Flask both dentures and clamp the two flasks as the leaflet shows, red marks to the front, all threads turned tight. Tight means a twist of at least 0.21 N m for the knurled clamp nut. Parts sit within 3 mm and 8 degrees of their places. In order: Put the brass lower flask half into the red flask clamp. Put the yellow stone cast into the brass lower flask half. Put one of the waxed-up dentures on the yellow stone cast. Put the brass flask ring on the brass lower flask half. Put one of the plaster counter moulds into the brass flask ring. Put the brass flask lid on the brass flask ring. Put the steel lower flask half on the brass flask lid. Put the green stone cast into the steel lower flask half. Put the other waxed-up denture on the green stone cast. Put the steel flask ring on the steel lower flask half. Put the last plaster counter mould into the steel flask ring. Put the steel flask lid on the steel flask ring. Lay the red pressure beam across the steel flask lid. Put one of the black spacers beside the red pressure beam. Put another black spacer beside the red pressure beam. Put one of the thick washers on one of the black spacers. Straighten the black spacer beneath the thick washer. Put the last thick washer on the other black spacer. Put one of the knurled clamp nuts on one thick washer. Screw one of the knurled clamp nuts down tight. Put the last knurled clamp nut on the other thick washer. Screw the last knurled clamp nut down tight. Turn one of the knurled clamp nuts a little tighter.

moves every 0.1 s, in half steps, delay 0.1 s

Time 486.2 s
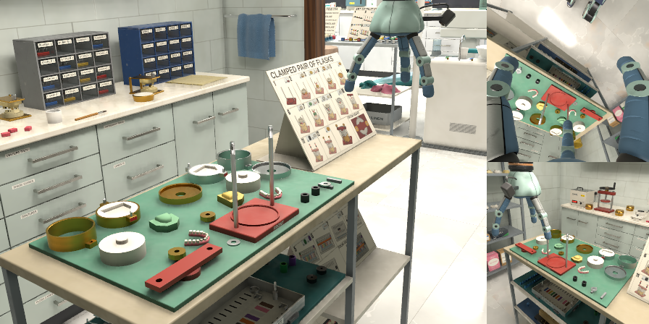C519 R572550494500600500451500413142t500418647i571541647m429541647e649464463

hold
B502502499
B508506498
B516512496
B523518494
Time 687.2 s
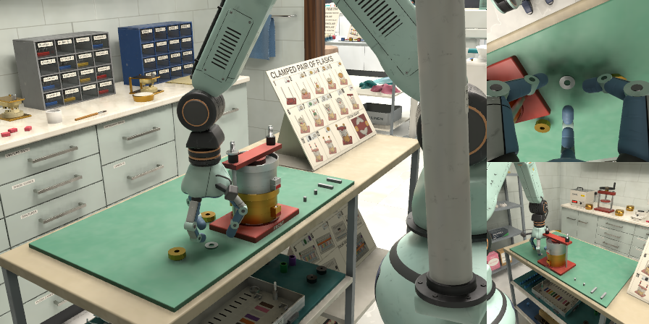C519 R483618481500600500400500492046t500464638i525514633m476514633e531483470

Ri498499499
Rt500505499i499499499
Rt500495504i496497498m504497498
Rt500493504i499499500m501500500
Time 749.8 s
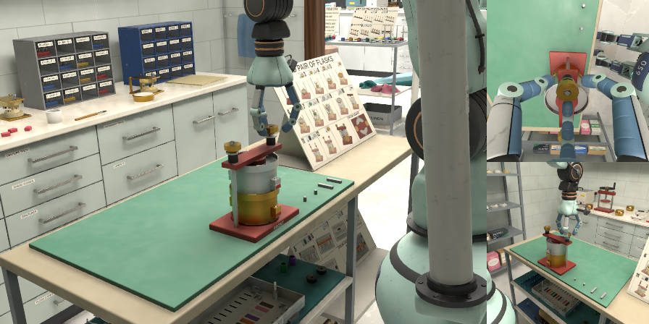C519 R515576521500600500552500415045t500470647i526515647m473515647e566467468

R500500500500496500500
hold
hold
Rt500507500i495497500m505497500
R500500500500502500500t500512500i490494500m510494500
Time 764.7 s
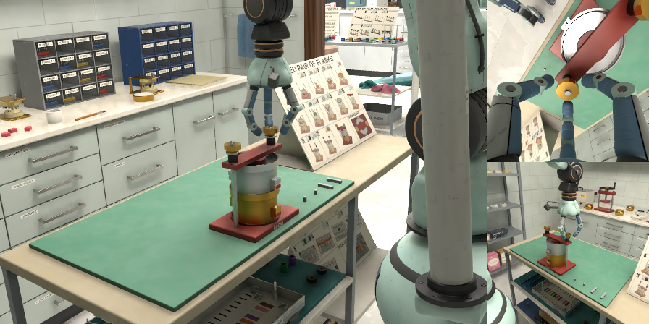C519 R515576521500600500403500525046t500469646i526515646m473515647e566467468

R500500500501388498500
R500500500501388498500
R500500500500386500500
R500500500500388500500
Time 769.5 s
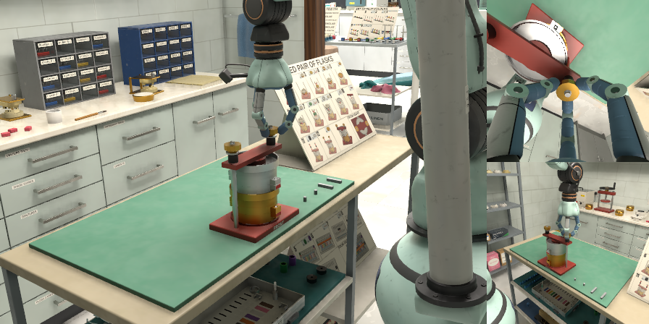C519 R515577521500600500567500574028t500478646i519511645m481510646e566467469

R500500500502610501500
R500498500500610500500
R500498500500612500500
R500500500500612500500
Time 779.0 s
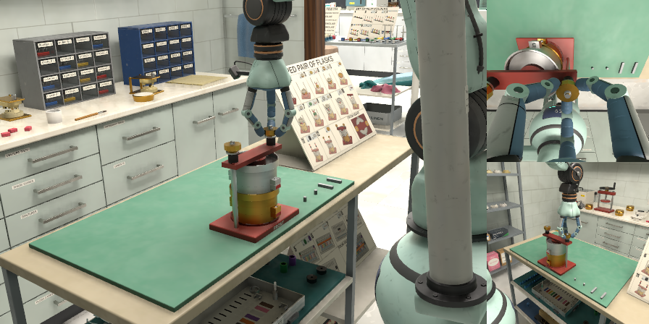C519 R515577521500600499592500539027t500479646i518510645m480510646e566468469

R501500498500522500500i475489485
R501498498500522500500
R500498500500524500500
R500500500500524500500
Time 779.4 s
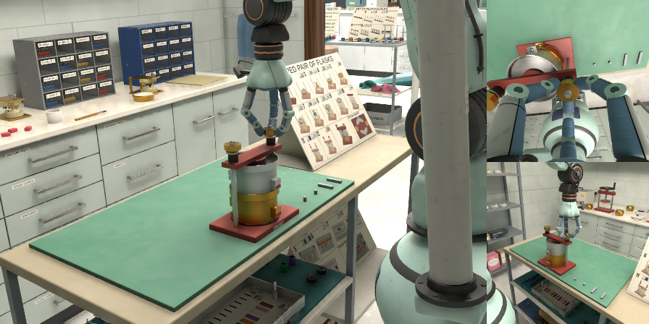C519 R515577521500600499597500523027t500479645i520508645m482512646e566468469

R500500500500518500500i472492484m522478483
R500500500500512500500
R500500500500510500500
R500498500500510500500
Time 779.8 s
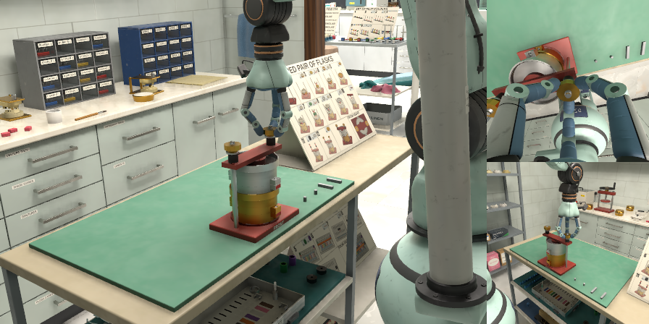C519 R515577521500600499599500513027t500479645i520508645m482512646e566468469

R500500500500508500500
R500500500500508500500i471493484m521477483
R500498500500510500500
R500500500500510500500
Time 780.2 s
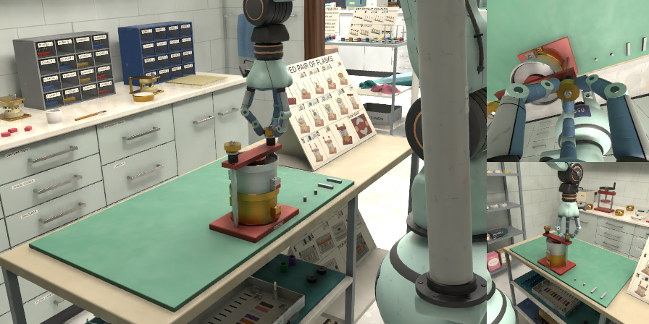C519 R515577521500600499600500508027t500479645i519509645m482512646e566468469

R500500500500510500500
R500498500500510500500
R500500500500510500500t500521489i471494485m521476483
R500500500500510500500
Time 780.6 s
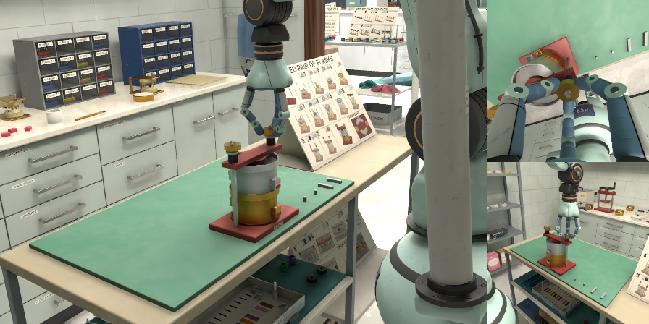C519 R515577521500600499600500502027t500479645i519509645m482511646e566468469

R500498500500510500500
R500500500500508500500
R500500500500510500500
R500498500500510500500
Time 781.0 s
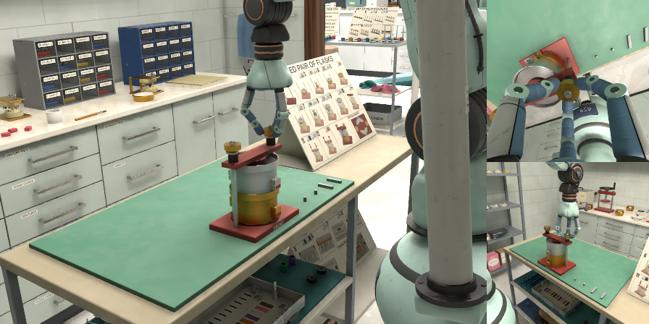C519 R515577521500600499600500497027t500479645i519510645m481511646e565468469

R500500500500510500500
R501500498500510500500
R501500498500510500500
R500500500500500500500
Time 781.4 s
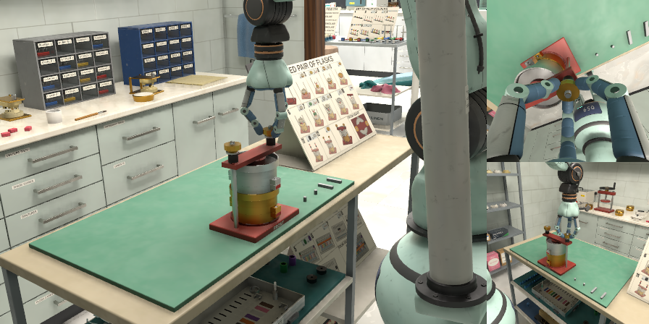C519 R515577521500600499600500491027t500479645i519510645m481511646e566468469

Rm522477482
Rm522477482
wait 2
Rt500518491i476493487m521481485
Rt500508497i489497496m509491495
Rt500499500i501500500m499500500
Rt500497500i502502500m498501500
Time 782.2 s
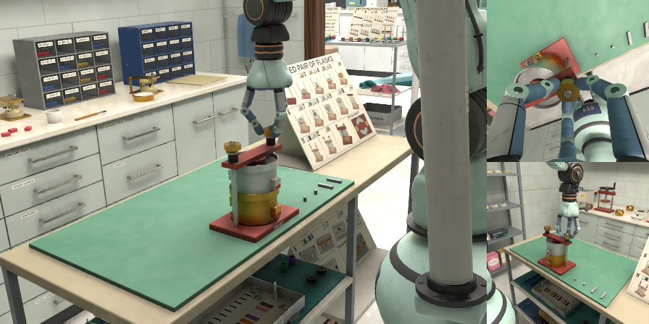C519 R515577521500600499600500493028t500479646i519510645m480511646e566468469

Rt500496500i503503500m496502500
Rt500493500i505505500m494503500
Rt500493501i506504501m494503501
Ri504503501m496503501
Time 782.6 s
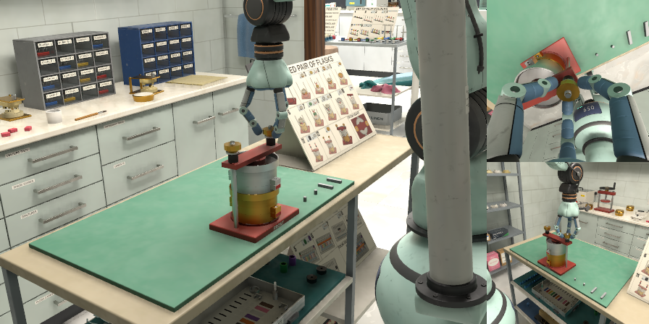C519 R515577521500600499600500492039t500472646i524513646m476513646e566468469

R500498500500498500500
R500488500500486500500m500501500
R500472500500472500500
R499456497500452500500
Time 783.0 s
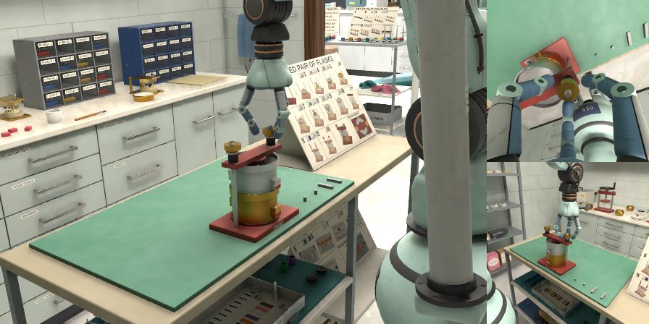C519 R515576521500600499600500499046t500469647i526515647m473515647e567467468

R496448494500434500500
R491452488500424500500
R489460483500420500500
R485470478500416500500
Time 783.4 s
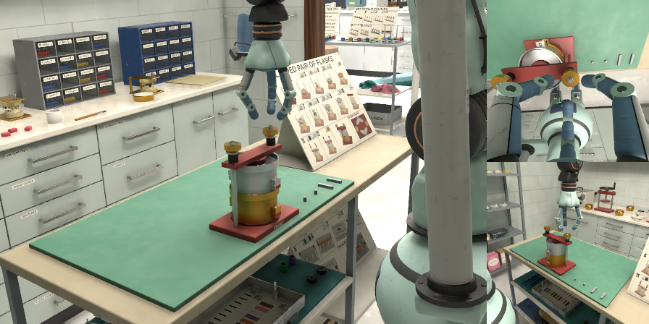C519 R513565519500600499588500547046t500469647i526515647m473515647e570466464

R481478474500416500500
R480488472500418500500
R479496469500418500500
R476502466500416500500
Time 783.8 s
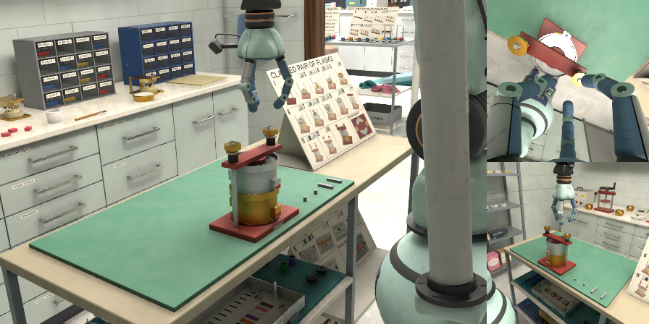C519 R509561513500600500544500590046t500469647i526515647m473515647e571466462

R473508463500416500500
R471512462499418502500
R473514463499418502500
R473514461500416500500
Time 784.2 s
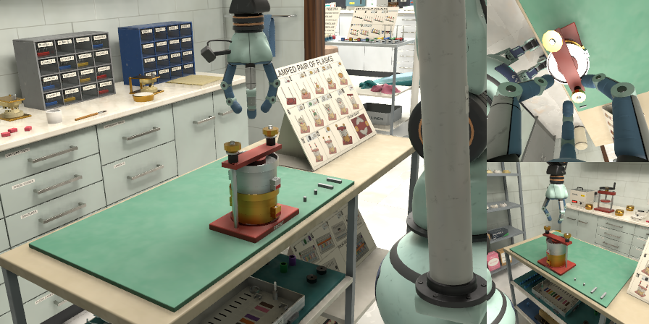C519 R503563505500600500482500598046t500469647i526515647m473515647e570466462

R471514460500418500500
R473514463498422499500
R476516466498428499500
R481522474500446500500
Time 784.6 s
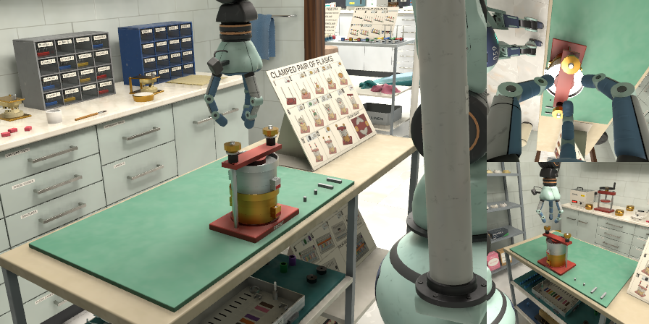C519 R498566497500600500429500571046t500469647i526515647m473515647e567466463

R490528486499470502500
R496522492499486502500
hold
R500502500
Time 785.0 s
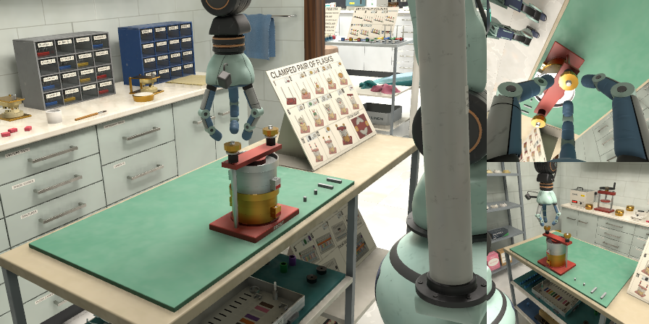C519 R496571494500600500416500554046t500469647i526515647m473515647e566467463

hold
hold
R499510502
R499522502499500497500
R497528501
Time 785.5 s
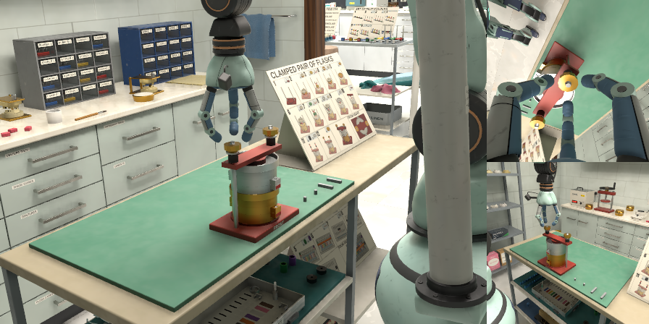C519 R496572494500600500416500554046t500469647i526515647m473515647e564467464

R498526499
R501516498
hold
hold
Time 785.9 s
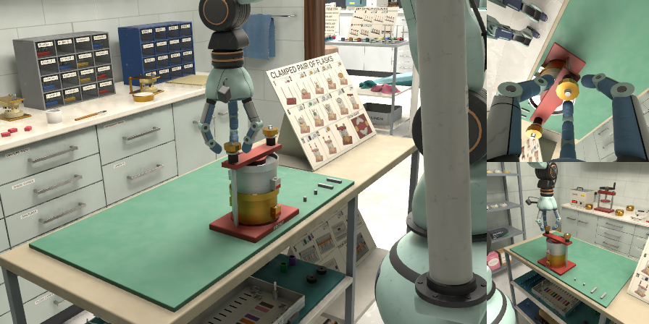C519 R495577494501600500416501554046t500469647i526515647m473515647e562468465

hold
R499500502t500510500i492495500m509495500
R499500502500502500500t500512500i490494500m511494500
R500500500500506500500t500503499i497498499m503498499
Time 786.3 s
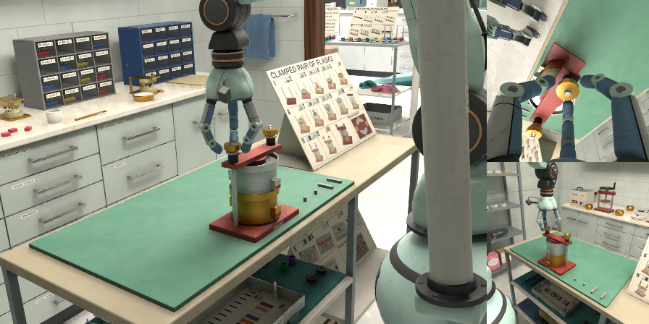C519 R495577494501600500416501555033t500476647i521512647m479512647e562468465

R500500500500508500500t500508496i489493494m511493494
R500500500500514500500t500516492i480488488m519488488
R500500500500520500500m519489490
R500498500500522500500i481490491m517490491
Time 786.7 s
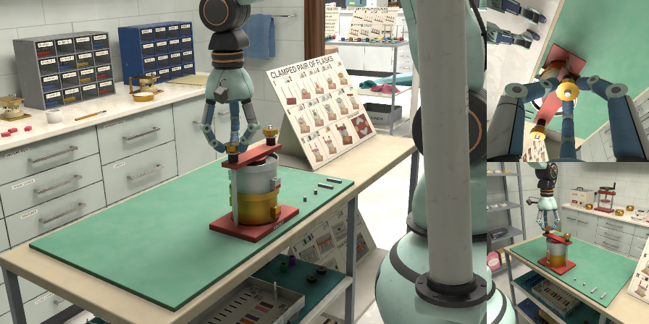C519 R495577494501600500422501563027t500478646i520510645m482511645e562468465

R500498500500522500500
R500498500499522502500t500517492i478490488m518487489
R500498500499524502500t500519491i475489486m520485487
R500498500500524500500t500521489i472488483m522483485
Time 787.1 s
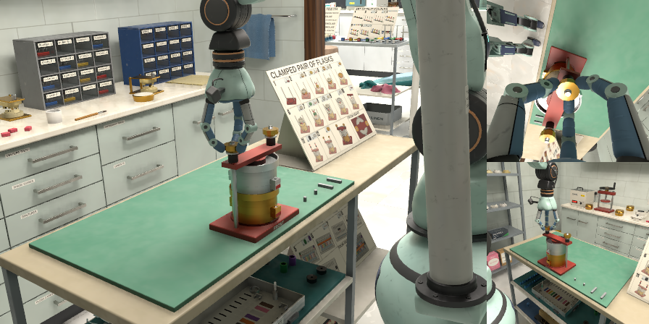C519 R496577494500600499434501575027t500478646i520509646m484512645e562468465

R498498499500524500500
R498498499500522500500i471489483
R500498500500522500500i471490483m520481485
R498498499500518500500
